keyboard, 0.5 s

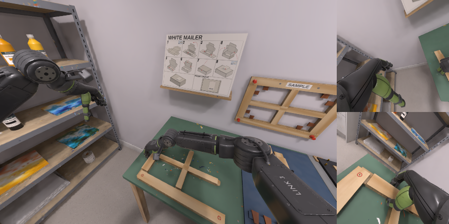R -90 570 399, -1 100 0, -90 -1 44, 35, tips 15 22 124, 24 72 126, 6 72 125, -10 42 56, -22 42 51. L -306 252 404, 0 100 1, -5 1 -100, 96, tips 15 12 123, 21 -106 124, 4 -106 125, -13 -107 122, -28 -104 102. Base. Camera 590, 0 54 84, 100 0 0

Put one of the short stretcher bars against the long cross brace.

R> d2 f1 s2 z2 thumb -2 -23 5 index 1 13 2 middle 0 12 3
